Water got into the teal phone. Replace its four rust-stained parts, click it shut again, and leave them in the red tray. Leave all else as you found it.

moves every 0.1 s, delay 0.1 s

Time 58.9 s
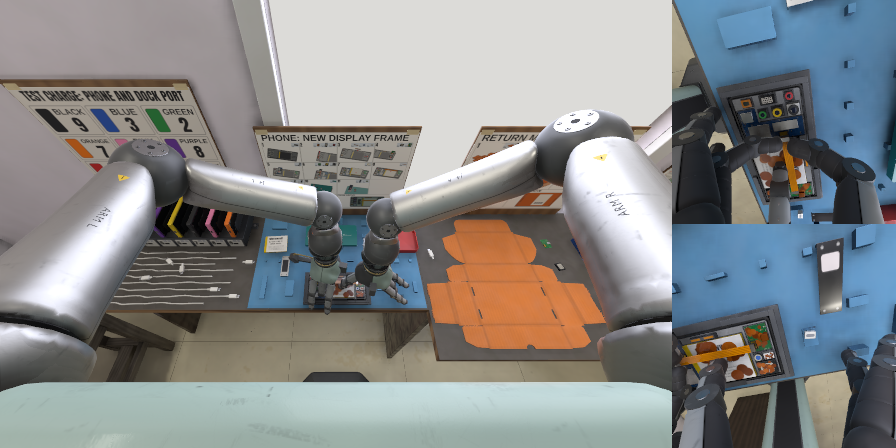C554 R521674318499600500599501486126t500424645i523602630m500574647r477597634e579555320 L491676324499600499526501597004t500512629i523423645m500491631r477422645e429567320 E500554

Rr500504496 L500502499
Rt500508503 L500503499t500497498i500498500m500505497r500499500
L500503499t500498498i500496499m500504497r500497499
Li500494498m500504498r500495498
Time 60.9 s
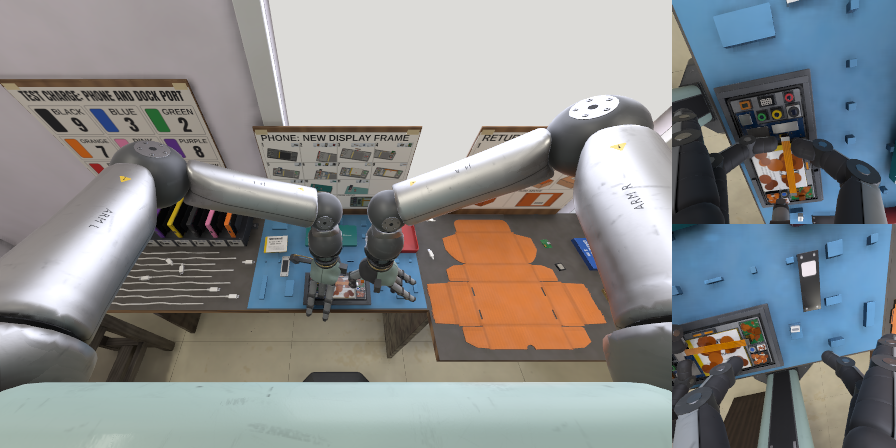C554 R525667318503600499599497486086t500444645i523601630m500548647r477599632e581550319 L492677324499600499526501597013t500516628i523404635m500486631r477400631e429567319 E500554

Rt500508500m500496500 Lt500500501r500498498
Rt500508500m500495500 Lr500496496
Rt500509500 Li500496496r500496496
Rt500509500 Li500496496
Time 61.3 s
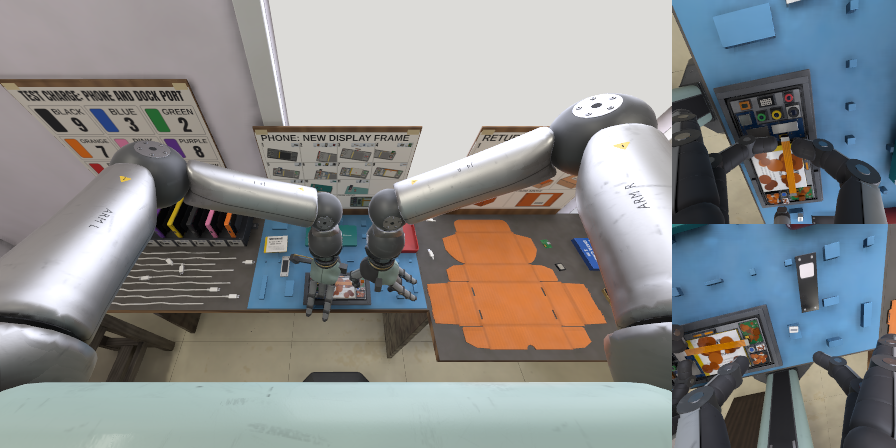C554 R525667318503600499599496486071t500452646i523601630m500540647r477599632e581550319 L492677324499600499526501597014t500517629i523401632m500485631r477400632e429567319 E500554

Rt500500499i500501499m500495499r500503497
R500499499t500497500m500499500 L499500499500496500500i500496496
Rt500499500 L499501500500485500500
Rt500504500i500502498r500504496 L499501501500481500500
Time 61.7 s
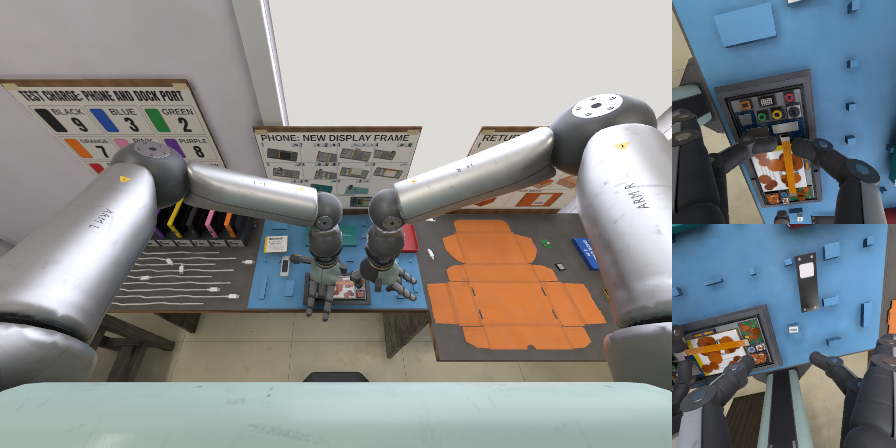C554 R525667318503600499599496486065t500455645i523601631m500537647r477598633e581550319 L491677324499600499520501598014t500517629i523402633m500485631r477401632e429568319 E500554

Rt500504500m500501500 L499500500500488500500
Rt500504500 Li500496496
Ri500502498m500496499r500504497
Rt500500499m500501500r500504496 L500500499
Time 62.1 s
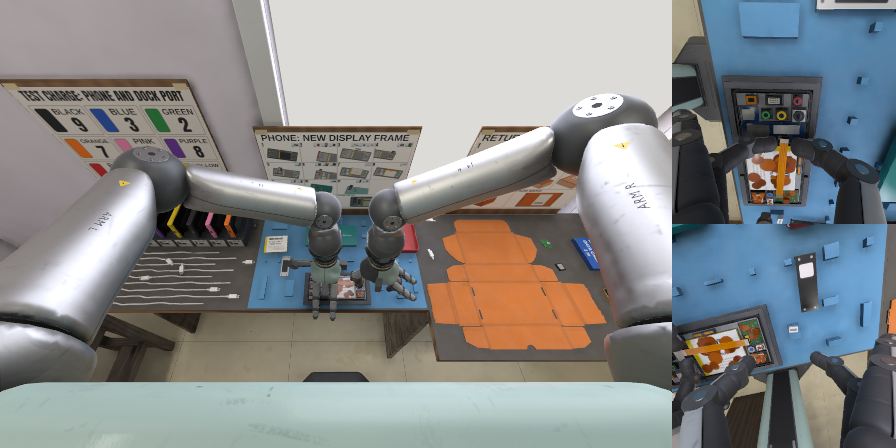C554 R525667318503600499599496486062t500458645i523600631m500538647r477598633e581550319 L491677324499600499505501600013t500516629i523402633m500485631r477401632e428570319 E500554

Rt500502500i500503497m500501500r500503497 Lt500497500m500503500r500497497
Rr500502498 Lt500495500m500506500
Rt500501500
Ri500504496 Lt500496500m500506500
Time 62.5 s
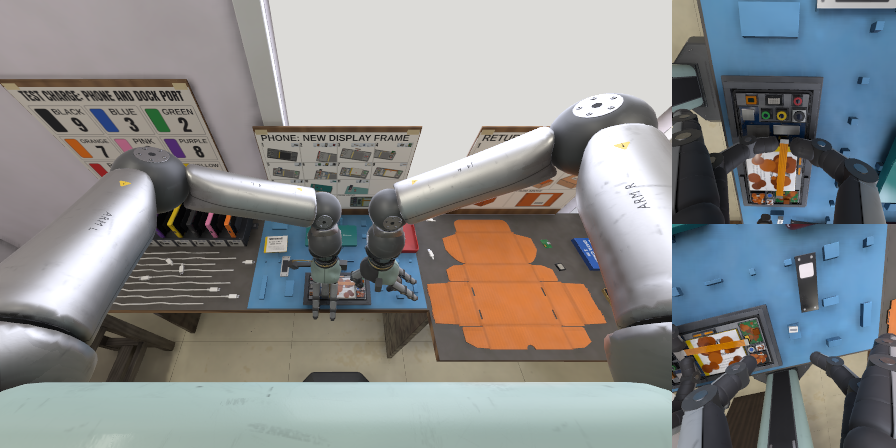C554 R525667318503600499599496486061t500460645i523600632m500538647r477602630e581550319 L491678324499600499505501600008t500514629i523402633m500489631r477401633e428570319 E500554

Lt500496500m500506500r500496496
Ri500503498 Lt500500499m500502498
Lt500499498i500497498m500505496r500498498
R500500499i500503497 Lt500498497i500501500r500501501
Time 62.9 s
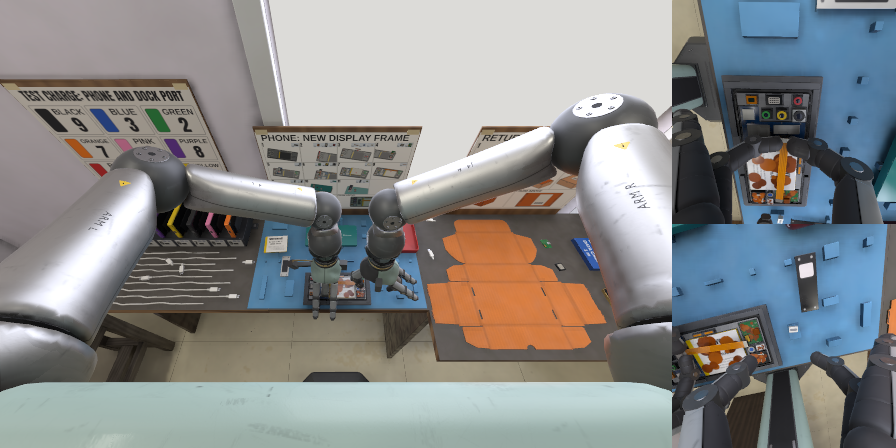C554 R525667318503600499599496486061t500460645i523601631m500538647r477602629e581550319 L491677324500600499505501600003t500512629i523402633m500491631r477402633e428570319 E500554

Ri500501499 Lt500496498i500503502m500506497r500503502
Li500506505m500506497r500504503
Lt500496498i500507505r500505504
Lr500507504
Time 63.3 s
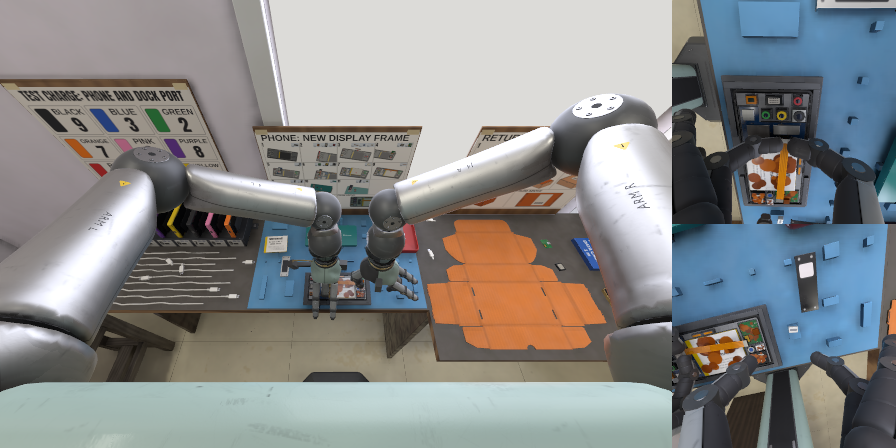C554 R525667318503600499599496486061t500460645i523603629m500538647r477602629e581550319 L491677324500600499505501600003t500512629i523405635m500492631r477406636e428570319 E500554

Li500506504r500507504
Li500507504
Li500507504r500507504
L499496499r500507504
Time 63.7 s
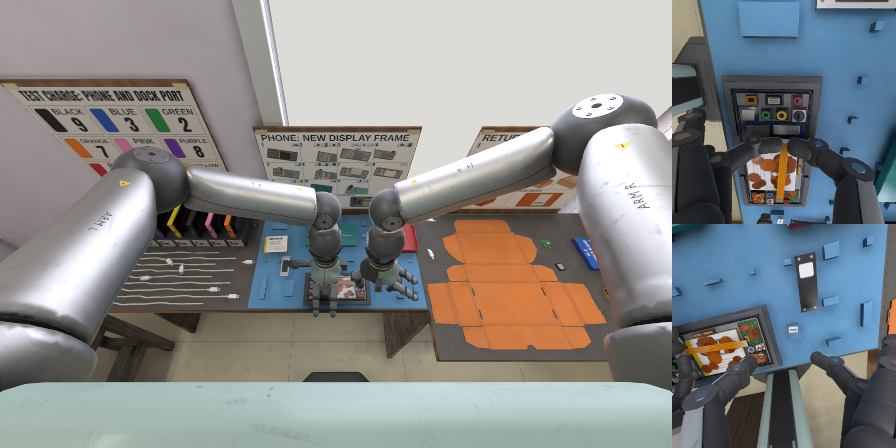C554 R525667318503600499599496486061t500460645i523602629m500538647r477602629e581550319 L491677324500600499505501600003t500512629i523413641m500491631r477413641e428570319 E500554

L499488499i500505503r500507504
L493482499
L477483498500499500500
L461488497
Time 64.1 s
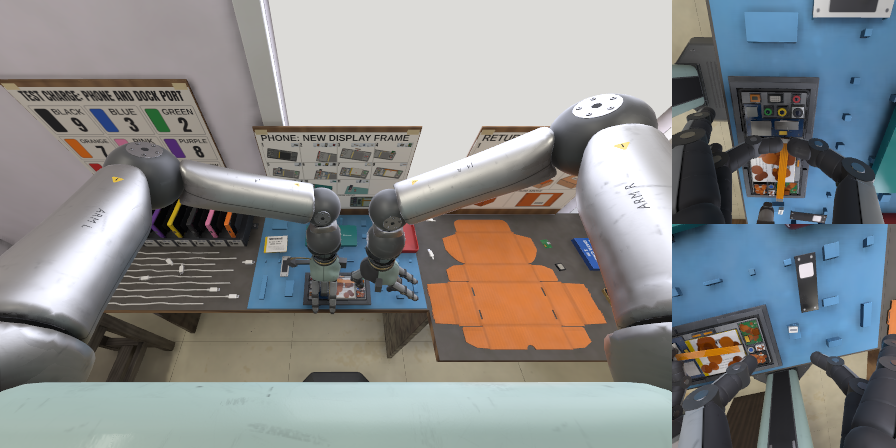C554 R525667318503600499599496486061t500460645i523602629m500538647r477602629e581550319 L489672324500600499505501600003t500512629i523419644m500492631r477420645e423566319 E500554

L450494496500498500500e455489490
L446498496500498500500e453490486
L449500495500498500500e455493483
L452500496
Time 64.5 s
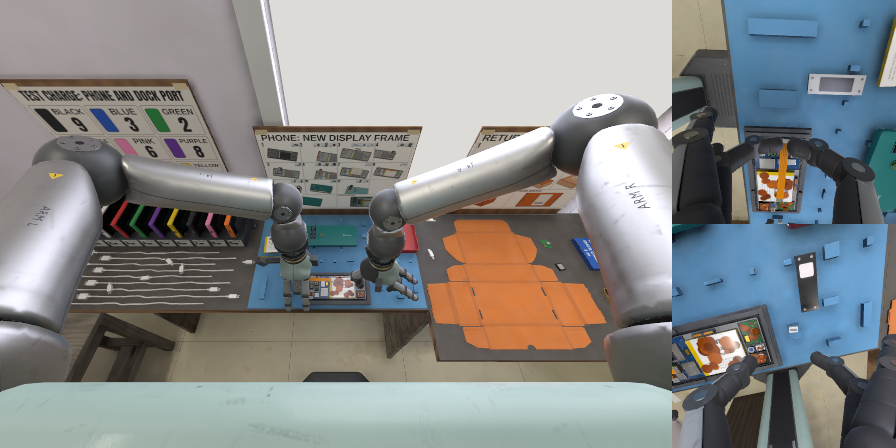C554 R525667318503600499599496486061t500460645i523602629m500538647r477602629e581550319 L468670322500600499502501600003t500512629i523419644m500492631r477420645e403562313 E500554

L456499497500499501500
L462501497
L469505497500499500500
L477510497500499500500
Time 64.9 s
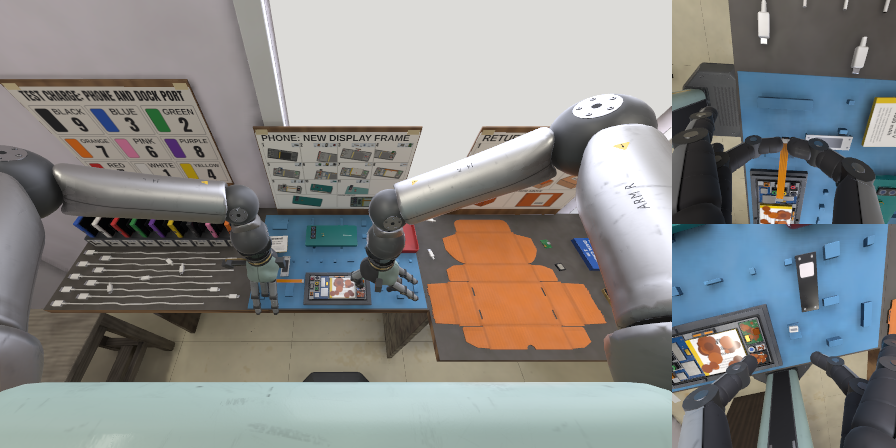C554 R525667318504600499599496486061t500460645i523602629m500538647r477602629e581550319 L450671321499600499501501600003t500512629i523419644m500492631r477420645e389560304 E500554

L487514498
L495515499
L499512499
L501507499501499500500
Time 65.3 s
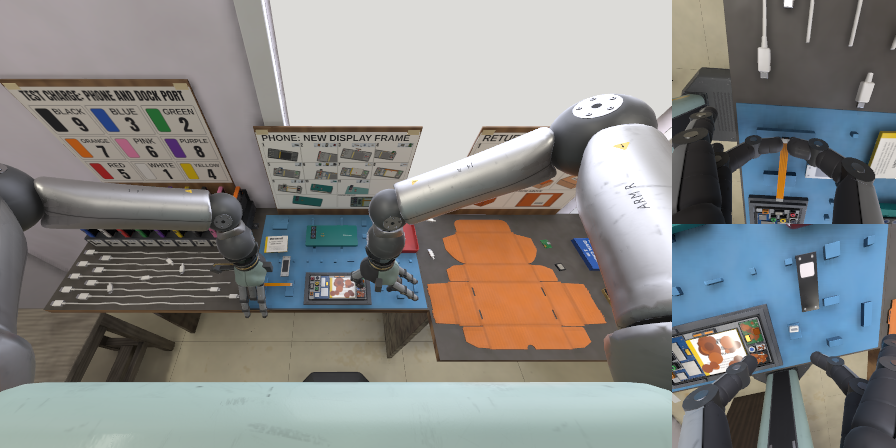C554 R525667318504600499599496486061t500460645i523602629m500538647r477602629e581550319 L444677321499600499500501600003t500512629i523419644m500492631r477420645e387564302 E500554

L501503499
L501500499500500500500
hold
hold
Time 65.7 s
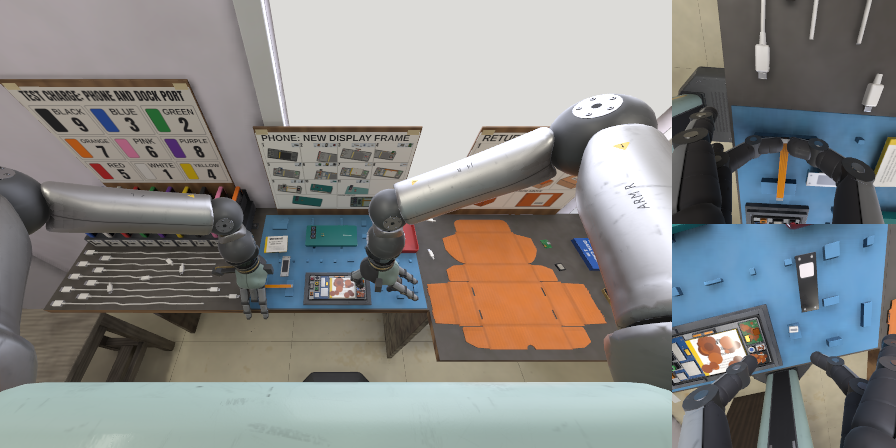C554 R525667318504600499599496486061t500460645i523602629m500538647r477602629e581550319 L444678321500600499500501600003t500512629i523419644m500492631r477420645e387564302 E500554

hold
L500500499m500505498
Lt500498499m500502499
Lt500501500m500499500
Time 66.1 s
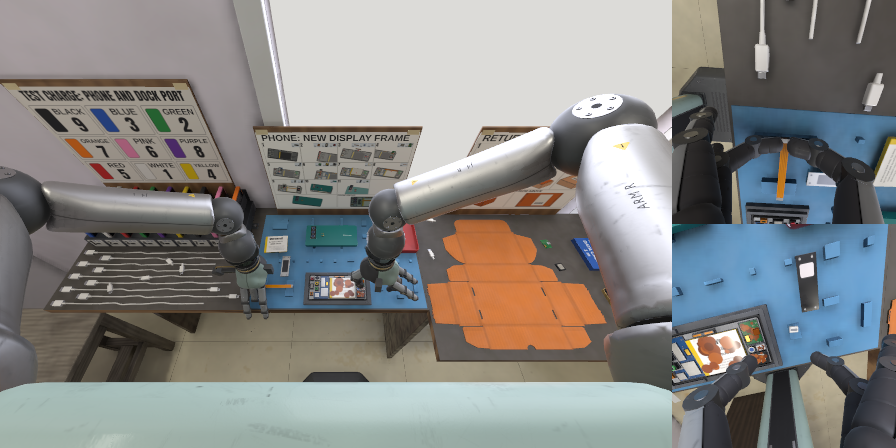C554 R525667318504600499599496486061t500460645i523602629m500538647r477602629e581550319 L444678321500600499500501600003t500512629i523419644m500492631r477420645e387564302 E500554

hold
Lt500502500
L501499499m500498500
L501498499t500503500m500497500
L501497499t500504500i500493496m500494500r500492496
Lt500503500i500488493r500487492
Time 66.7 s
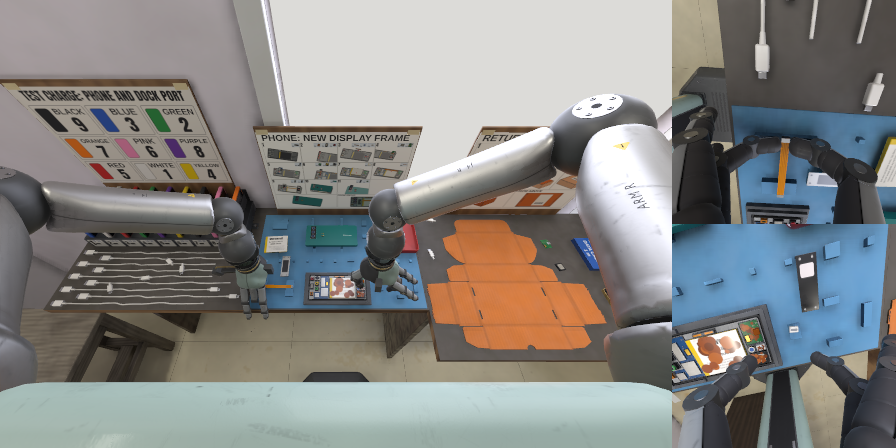C554 R525667318504600499599496486061t500460645i523602629m500538647r477602629e581550319 L444678321500600499500501600010t500515629i523418644m500488630r477419644e387564302 E500554

Li500484489r500486492
Li500486489r500488492
Li500491493r500489491
L500498500i500493494
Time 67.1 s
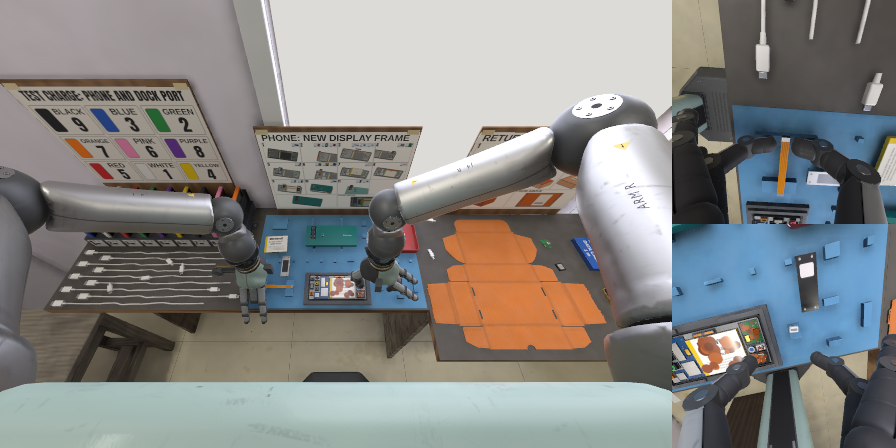C554 R525667318504600499599496486061t500460645i523602629m500538647r477602629e581550319 L445678321500600499500501600015t500517629i523402633m500485631r477403634e387564302 E500554

L499491500
L497484501i500497498
L486481505
L477483508e487485491
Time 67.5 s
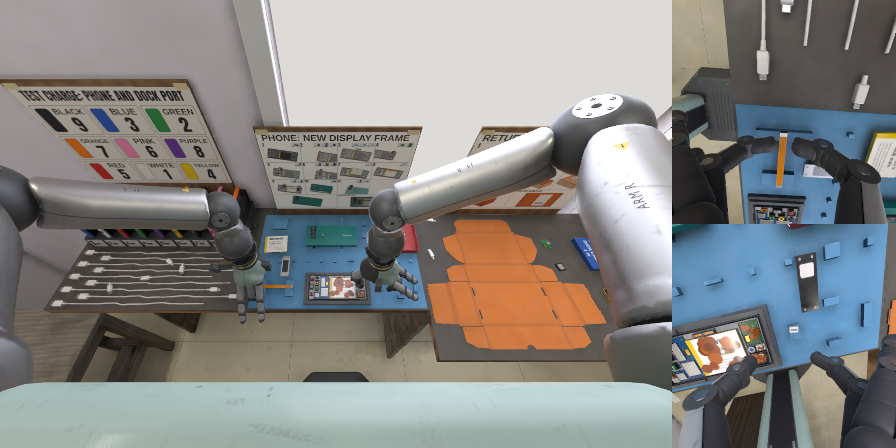C554 R525667318503600499599496486061t500460645i523602629m500538647r477602629e581550319 L441673322500600499500501600015t500517629i523397629m500485631r477403634e384561300 E500554

L483490505
L494496501
hold
hold
